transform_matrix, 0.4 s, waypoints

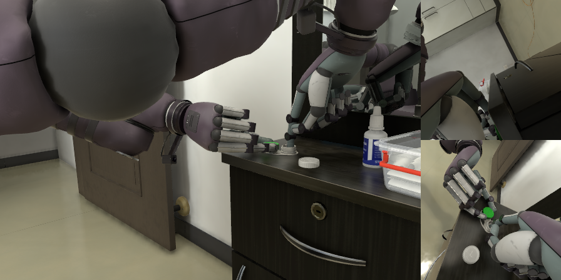R 656 -510 649, -10 -12 -99, 61 78 -15, 0, tips 34 88 106, 30 119 140, 6 31 67, -9 30 62, -21 30 57. L 672 -411 637, 55 -81 -21, 82 57 -3, 19, tips 15 -7 140, 15 -46 141, 7 -36 68, -9 -34 59, -23 -35 53. Camera 93 -680 789, 81 54 -21, 55 -84 -4
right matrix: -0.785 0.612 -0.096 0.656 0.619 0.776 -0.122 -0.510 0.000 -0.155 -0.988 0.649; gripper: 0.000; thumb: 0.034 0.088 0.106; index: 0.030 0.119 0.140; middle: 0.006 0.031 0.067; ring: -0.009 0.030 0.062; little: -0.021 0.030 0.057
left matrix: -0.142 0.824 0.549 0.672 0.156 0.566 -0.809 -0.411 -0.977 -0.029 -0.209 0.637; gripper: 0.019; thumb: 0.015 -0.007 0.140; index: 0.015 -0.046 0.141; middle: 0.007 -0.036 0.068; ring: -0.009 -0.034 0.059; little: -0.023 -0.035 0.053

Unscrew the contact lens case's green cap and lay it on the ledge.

right matrix: -0.787 0.607 -0.112 0.655 0.617 0.774 -0.144 -0.511 -0.001 -0.182 -0.983 0.643; thumb: 0.034 0.088 0.105; index: 0.029 0.112 0.141; ring: -0.009 0.030 0.061
left matrix: -0.132 0.828 0.544 0.679 0.164 0.560 -0.812 -0.404 -0.978 -0.018 -0.209 0.636; gripper: 0.005; thumb: 0.015 -0.019 0.139; index: 0.018 -0.032 0.134; middle: 0.007 -0.037 0.066; ring: -0.009 -0.037 0.058
